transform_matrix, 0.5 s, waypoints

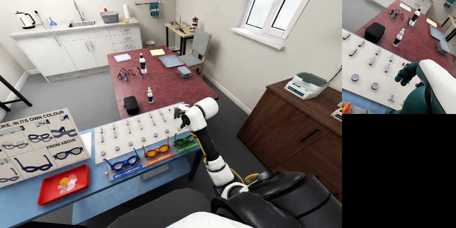R 449 -245 187, 6 19 -98, 100 -7 5, 55, tips 15 12 125, 24 82 125, 7 82 125, -10 40 66, -21 39 59. Base. Head -23 47. Camera 64 -35 714, 63 -26 -73, -39 -92 0
matrix: 0.060 0.996 0.064 0.449 0.978 -0.071 0.195 -0.245 0.199 0.051 -0.979 0.187; gripper: 0.055; thumb: 0.015 0.012 0.125; index: 0.024 0.082 0.125; middle: 0.007 0.082 0.125; ring: -0.010 0.040 0.066; little: -0.021 0.039 0.059
base: 0.000 0.000 0.000
head: -0.400 0.822

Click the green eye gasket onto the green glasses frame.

matrix: 0.059 0.996 0.064 0.453 0.978 -0.071 0.195 -0.246 0.199 0.051 -0.979 0.217; middle: 0.006 0.081 0.125; ring: -0.010 0.041 0.065
